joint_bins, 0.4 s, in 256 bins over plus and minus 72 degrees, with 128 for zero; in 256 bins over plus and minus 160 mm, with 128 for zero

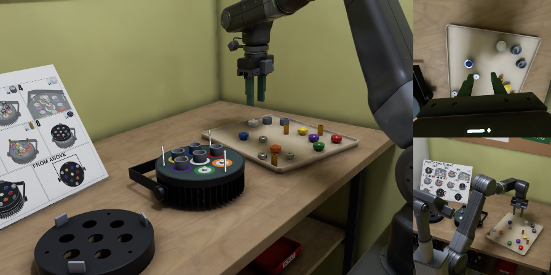R joints 17 42 63 0 75 -16, 601 -236 121, 0 0 -100, -2 -100 0, 40. Torso joints 401. Base. Camera -49 677 414, 64 -69 -34, -74 -67 -4

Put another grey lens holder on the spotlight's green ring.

139 145 103 128 136 115 92 128 128 128 128
